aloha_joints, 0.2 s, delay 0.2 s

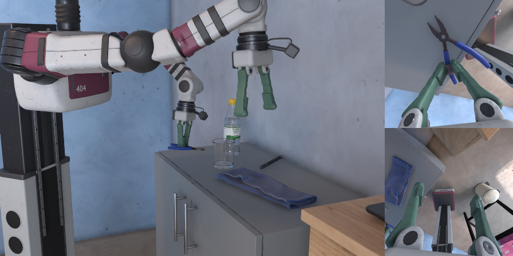R joints 87 13 35 -164 115 -149, 596 -86 305, 9 -3 -100, -30 -95 0, 100. L joints -42 93 109 -87 52 2, 201 412 68, -4 -13 -99, -3 -99 13, 9. Torso joints 763. Camera 826 -976 457, -38 90 -21, 92 39 0
[-0.728, 1.629, 1.900, -1.526, 0.905, 0.027, 0.09, 1.518, 0.219, 0.618, -2.859, 2.007, -2.609, 1.00, 0.763]

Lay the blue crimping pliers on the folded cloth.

[-0.293, 1.263, 1.912, -1.692, 1.350, -0.074, 0.04, 1.516, 0.221, 0.618, -2.858, 2.006, -2.610, 1.00, 0.763]
